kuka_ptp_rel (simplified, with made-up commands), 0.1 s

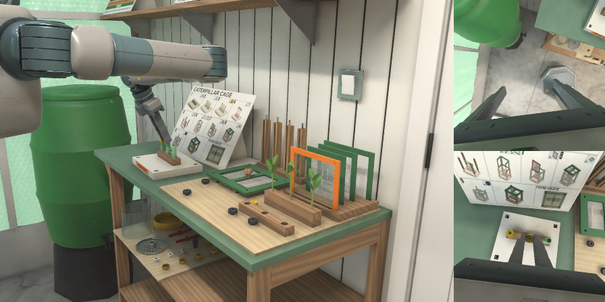R joints 85 23 -97 110 -121 93 -66, 621 -87 112, 38 -18 -91, -43 -90 0, 21. L joints 110 78 -83 128 -69 108 -127, 397 420 338, 0 0 -100, 0 -100 0, 128. Torso joints 783. Base. Camera -484 -1012 456, 83 50 -26, 52 -86 0

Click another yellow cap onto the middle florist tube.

R: PTP_REL {A1 -0.16, A2 0.58, A3 1.32, A4 -2.15, A5 3.52, A6 -1.39, A7 -2.92}
R: GRIP(11.0)
